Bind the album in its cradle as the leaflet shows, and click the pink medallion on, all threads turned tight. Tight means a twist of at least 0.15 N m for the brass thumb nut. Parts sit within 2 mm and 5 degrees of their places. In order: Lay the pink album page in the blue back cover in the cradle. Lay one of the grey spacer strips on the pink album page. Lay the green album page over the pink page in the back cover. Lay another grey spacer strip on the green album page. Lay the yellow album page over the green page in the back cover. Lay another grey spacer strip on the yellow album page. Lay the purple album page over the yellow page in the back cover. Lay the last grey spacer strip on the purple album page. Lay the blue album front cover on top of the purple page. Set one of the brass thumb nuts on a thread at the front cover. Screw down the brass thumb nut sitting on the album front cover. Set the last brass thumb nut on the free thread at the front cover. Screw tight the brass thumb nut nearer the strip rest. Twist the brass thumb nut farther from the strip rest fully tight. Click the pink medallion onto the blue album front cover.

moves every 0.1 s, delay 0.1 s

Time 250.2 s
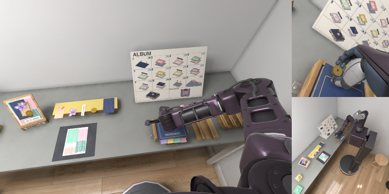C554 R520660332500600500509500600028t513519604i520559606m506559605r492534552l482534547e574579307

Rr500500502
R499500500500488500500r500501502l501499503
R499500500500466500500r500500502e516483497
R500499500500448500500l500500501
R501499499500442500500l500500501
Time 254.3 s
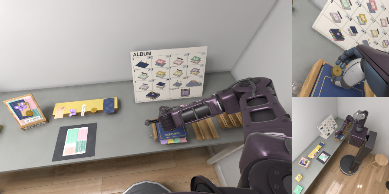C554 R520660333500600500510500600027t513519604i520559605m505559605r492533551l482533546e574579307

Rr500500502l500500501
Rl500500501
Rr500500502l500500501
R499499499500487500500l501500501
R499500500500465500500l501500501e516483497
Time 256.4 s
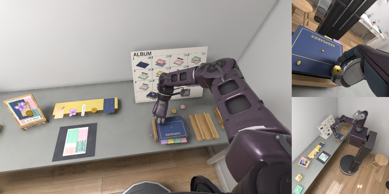C554 R520660333500600500469500405021t513522604i520555606m505556605r492533555l482533550e553572318

R500500498500551500500t500510497i499495498m500494498r500500498l500500498
R499500499500558500500t501508498i499496498m500495498l501500498
R499499500500560500500t501508498r500500497l501500498
R499499500501559500500t502509498i499496499m499494498l501501498
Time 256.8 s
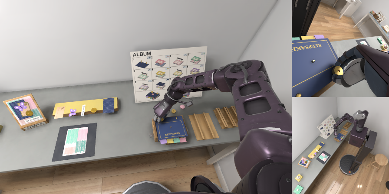C554 R520661332501600500414500449018t512524604i520553605m506555605r492533553l482533548e566570314

R499499499501558500500r500500498
R498499499500559501500r500500498l500500498
R498499500500559502500m500494498r500500498l500500498
R498499501501558501500r500500498e500496501
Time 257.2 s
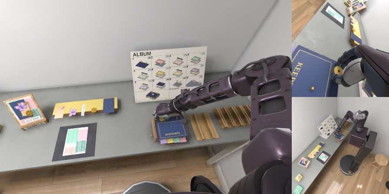C554 R519661332500600499404500530017t513524604i519553605m505555605r492533551l483533546e577564310

R499499501501559499500t501511497i500495499m500494498r500500498l500500498e508515492
R501500499500558498500e510531486
R502500499500558499500
R501500500500558499500r500501499l500501499
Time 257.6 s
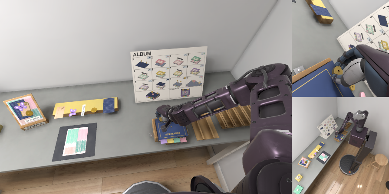C554 R519660332500600499459501591017t513524604i520553605m505555605r492533549l482533544e578568308

R500499500501545499500t500505499i499498499m500497499
R500499499501524499500t499500500i500499500m500499500r500500501l500500501
Rt500497500i500502500m500502500r500499501l500499501
Rt500495500i500504500m500504500
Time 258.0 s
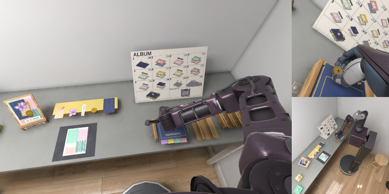C554 R520660332500600500510500600019t513523604i520554605m505556606r492534549l482534544e574578308

R500499499
Rt500498500
hold
Ri500502500r500500501l500500501
Rr500500503l500500503
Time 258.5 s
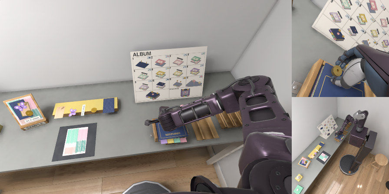C554 R520660332500600500509500600026t513519604i520557605m505559606r492533549l482533544e573578308

Rl501499503
hold
Rr499501503l501499502
hold
R499500499500487500500r500501503
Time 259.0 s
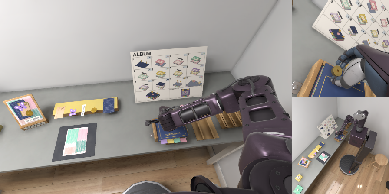C554 R520660333500600500509500600027t513520604i520559605m505559606r492533553l483532547e573578308

R499500500500465500500l500500501e517483497
R500500499500449501500r500500501
R500499499500442501500e523479492
R500499499500441500500l500501501
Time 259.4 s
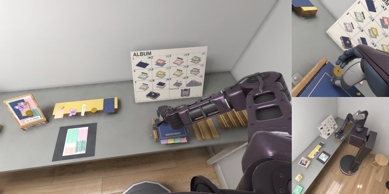C554 R520660333500600500468500595027t513520604i520559605m505559606r492534555l482532549e579572307

R499499499500441500500
R498499500500441501500
R499499500500442501500
R499498500500442500500e471493518
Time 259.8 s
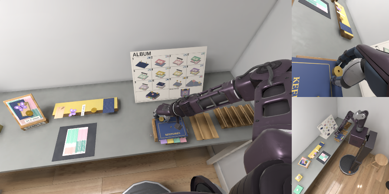C554 R519660333499600500405499530027t513520604i520559605m505559606r492534555l482533550e576563311

R499498500500441500500e473506513
R500500499500441499500e477518507
R500500498500442499500t499500500e477526504
R501500498500442499500t499505500i500495500m500494500
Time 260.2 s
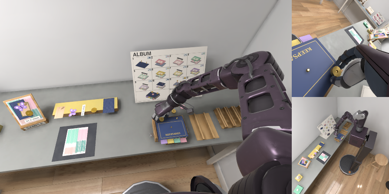C554 R519660333499600501409499457028t513519604i520559605m505559606r492534555l482533550e568565314

R500500499500442499500
R498500499500455499500i500495500
R498499499500477499500t501500500i500499500m500499499
R499500498500506500500t500504499i499498499m500498499r500500499
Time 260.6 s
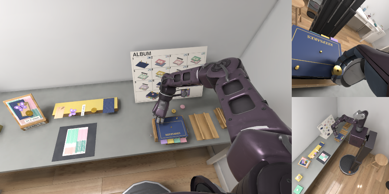C554 R520660332500600500465500406020t512523605i520556606m505555606r492534555l482533550e554571318

R500500498500534500500t501509497i499495498m500496498r500500497l500500498
R500500498500552500500t501510497l501500498
R500500498500559500500t502510497m500496498
R499499498500559500500t503510498m500495498r500500498l501500498
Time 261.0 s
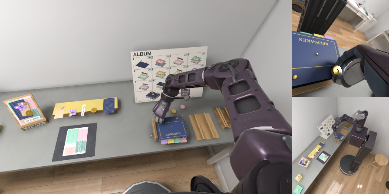C554 R520660332500600500435500424018t511524604i520554605m505554605r492534553l482533549e562570315

R499499498500559501500t504510498r500500498
R499499498500560501500r500500498l500500498
R498499498500560501500
R497499498500560501500i499495499r500500498l500500498e502485502
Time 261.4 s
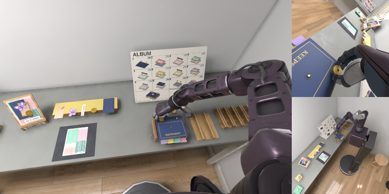C554 R520661333500600500400500497017t512524604i520555605m505553604r492533551l483533547e576566310

R498498499500559501500e504498498
R499499499500560500500i499496499m500497499r500500498l500501498e509518490
R499500499500559499500t503512497r500501498e511533484
R500500498499559499500t503511497
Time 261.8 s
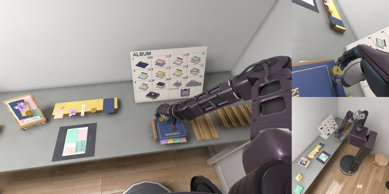C554 R519660333499600501432499573017t512523604i520554605m505552604r492533549l482533545e578565309

R500499498499559500500t504512497i500497499l500501499
R499499498500547500500t501505499i500498500m500498500
R499499499501524499500t499499500i500499500m500499500r500499501l500500501
Rt499497500i499501500m500501500l500499501
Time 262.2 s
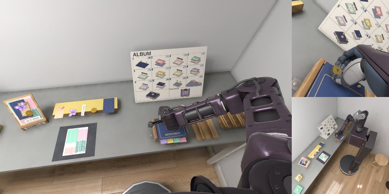C554 R520660333500600500503500600018t512524604i520555605m505553605r492534548l482534543e576578306

R499499499500501500500t500495500i499503499m500503499
Ri500503500
hold
Rm500503500r500500501l500500501
